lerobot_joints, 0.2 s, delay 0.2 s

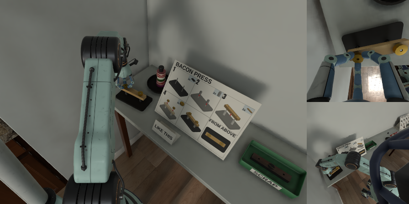R joints -27 47 71 -4 56 170, 542 282 83, 0 0 -100, -78 -62 0, 22, tips 0 -19 146, 17 9 146, -16 9 146. Torso joints 283. Base. Camera -71 -189 811, 59 29 -76, 43 -90 -1
{"j1.pos": -26.8, "j2.pos": 47.4, "j3.pos": 70.6, "j4.pos": -3.9, "j5.pos": 55.5, "j6.pos": 170.2, "grip.pos": 15, "thumb_x.pos": 0.0, "thumb_y.pos": -18.6, "thumb_z.pos": 146.2, "index_x.pos": 17.1, "index_y.pos": 9.3, "index_z.pos": 146.0, "middle_x.pos": -16.3, "middle_y.pos": 9.3, "middle_z.pos": 146.3, "t1.pos": 283.3, "forward.pos": 0.0, "left.pos": 0.0, "turn_left.pos": 0.0}

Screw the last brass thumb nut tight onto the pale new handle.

{"j1.pos": -26.8, "j2.pos": 47.3, "j3.pos": 70.9, "j4.pos": -3.9, "j5.pos": 55.4, "j6.pos": 168.6, "grip.pos": 14, "thumb_x.pos": 0.0, "thumb_y.pos": -19.6, "thumb_z.pos": 146.1, "index_x.pos": 18.0, "index_y.pos": 9.8, "index_z.pos": 145.9, "middle_x.pos": -17.4, "middle_y.pos": 10.2, "middle_z.pos": 146.3, "t1.pos": 283.3, "forward.pos": -0.1, "left.pos": 0.3, "turn_left.pos": 0.0}
